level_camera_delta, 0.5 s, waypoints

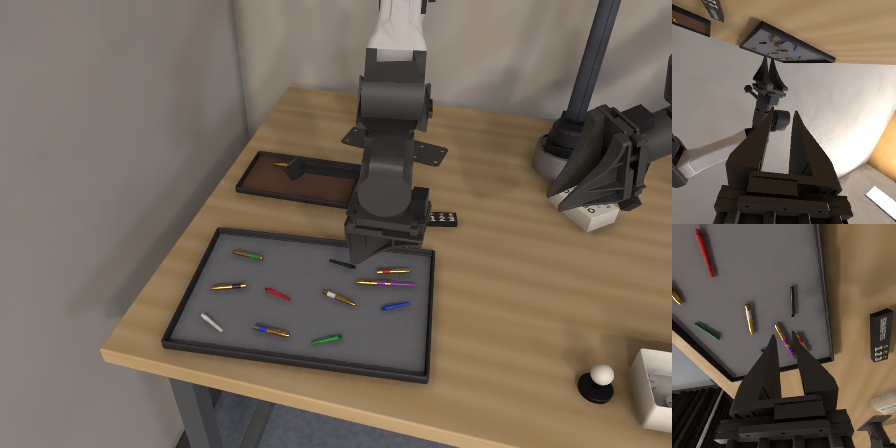R 27 543 587, 5 100 -2, 28 0 96, 22. L 294 461 599, -93 30 -23, 25 5 -97, 26. Camera 1398, 0 64 77, 100 0 0

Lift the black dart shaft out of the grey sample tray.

R495510523505514505499 L499498499527482508500
